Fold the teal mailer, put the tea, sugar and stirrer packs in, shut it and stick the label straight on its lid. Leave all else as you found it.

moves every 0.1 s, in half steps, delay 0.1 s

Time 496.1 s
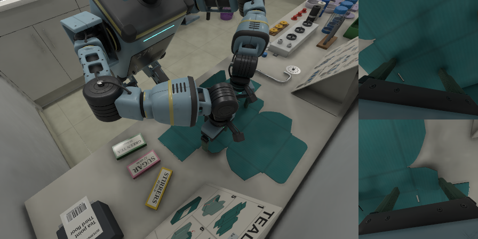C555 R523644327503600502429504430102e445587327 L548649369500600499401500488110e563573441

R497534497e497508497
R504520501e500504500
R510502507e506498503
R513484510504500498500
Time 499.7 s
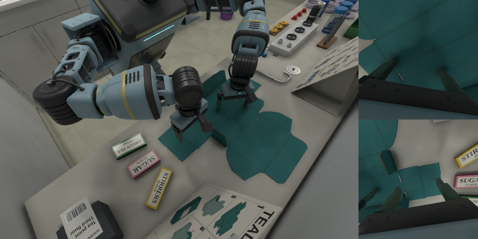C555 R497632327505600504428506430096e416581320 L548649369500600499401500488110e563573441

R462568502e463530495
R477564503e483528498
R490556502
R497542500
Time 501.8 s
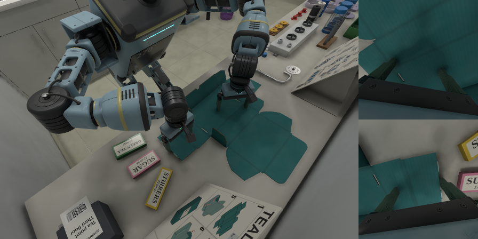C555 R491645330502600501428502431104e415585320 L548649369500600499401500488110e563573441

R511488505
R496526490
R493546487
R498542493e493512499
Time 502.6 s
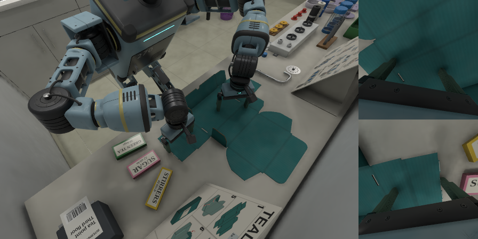C555 R491648330503600503429505430110e414587320 L548649369500600499401500488110e563573441

R514458511508500491500
R513458510507500493478
R514462508507500493500
R514470508508500494476
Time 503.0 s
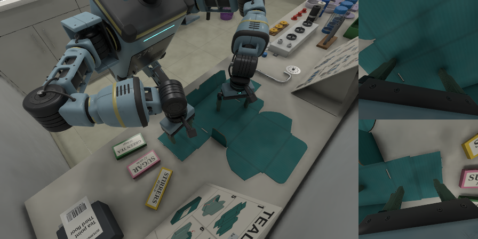C555 R494639333509599508429512430073e413584320 L548649369500600499401500488110e563573441

R512484508507500496500
R509500505503500497473
R504504498501500499500
R497504492503500500474
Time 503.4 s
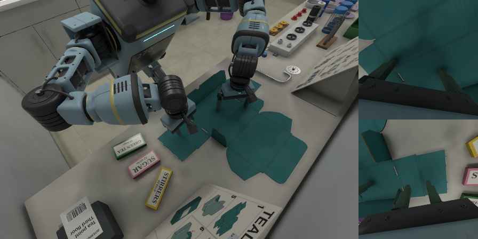C555 R495637334512599511430516431033e413584320 L548649369500600499401500488110e563573441

R491506486
R488508483500500500500
R493506487
hold
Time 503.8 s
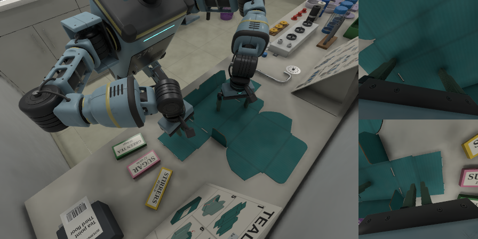C555 R493638332512599511430517431013e410585320 L548649369500600499401500488110e563573441

hold
R501502499500500500487
hold
hold
hold
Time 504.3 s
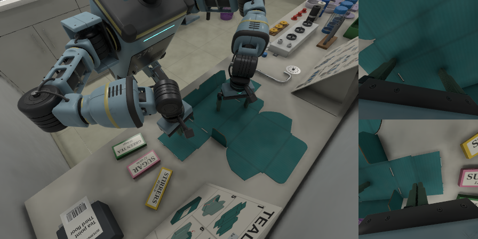C555 R492638332512599511430517431000e410585320 L548649369500600499401500488110e563573441

hold
hold
R503494497500500503510
R503486497500500503518
R503480497499500501500
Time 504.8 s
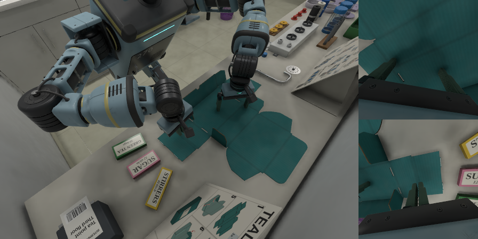C555 R493636332511599511429516431018e410584320 L548649369500600499401500488110e563573441

R501478496497500503515e501482501
R500476494497500503500e501480501
R498480493497500503520
R493492487497500506500
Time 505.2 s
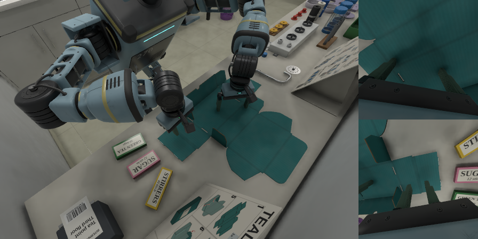C555 R492631331510599509429513431047e411581320 L548649369500600499401500488110e563573441

R487504482496500504523
R487522482496500504500
R491536486496500504519
R497542492496500504500
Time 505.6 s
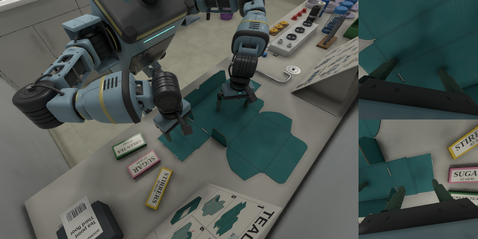C555 R489634328507600506429509430083e410582320 L548649369500600499401500488110e563573441

R500542494496500504512
R503542497
R501544499499500504505
R501546499
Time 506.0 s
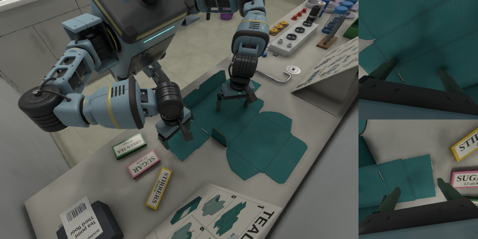C555 R489643328504600504429505430101e411585319 L548649369500600499401500488110e563573441

R503544497e500510500
R503536497
R501526499
R501518499
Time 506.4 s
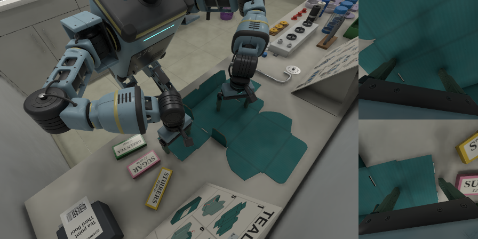C555 R489650328503600503429505430100e412587319 L548649369500600499401500488110e563573441

R501510499500500500500
R501510499
hold
R503510500
R509510505
